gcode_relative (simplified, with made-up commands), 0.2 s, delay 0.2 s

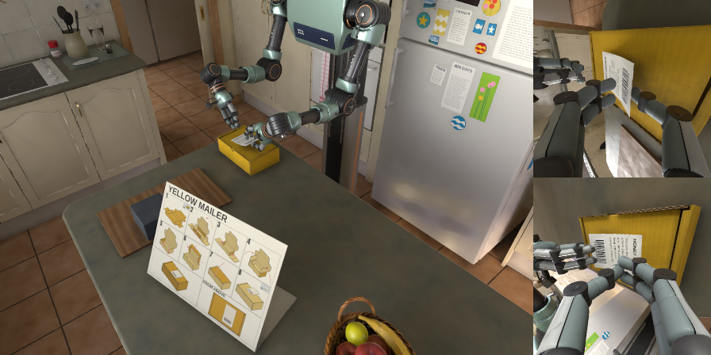R 502 -67 126, 2 66 -75, -2 -75 -66, 0, tips 0 -6 144, 12 3 146, -12 3 146. L 504 42 103, -1 -77 -64, 2 64 -77, 16, tips 0 18 145, 12 -16 146, -12 -16 147. Base. Camera 1242 1099 942, -47 -62 -63, -77 63 -4

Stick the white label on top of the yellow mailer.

T1 G91 G1 X0.2 Y6.4 Z-14.2 A0.0 B0.1 C0.6 S0.0
T2 G91 G1 X0.0 Y0.3 Z0.0 A0.0 B0.0 C0.0 S15.9
